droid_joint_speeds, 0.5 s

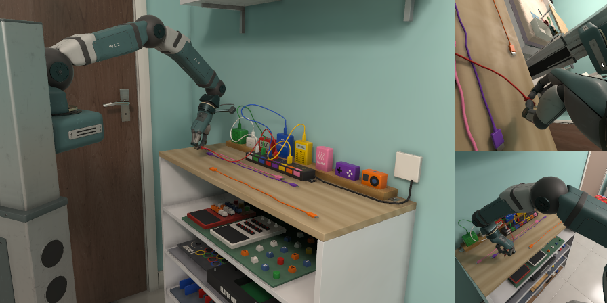R joints 16 65 63 85 163, 568 -151 38, 10 16 -98, -100 4 -9, 0, tips 18 36 106, 19 53 108, 6 45 63. Torso joints 712. Base. Camera -671 -816 376, 89 39 -24, 41 -91 1

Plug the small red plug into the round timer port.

[0.29, -0.52, 0.69, -0.51, -0.89, 1.00, 0.000, 0.000, 0.000, 0.000, 0.000, 0.000, 0.000, 0.000, 0.000, 0.000, 0.000, 0.000, 0.000]
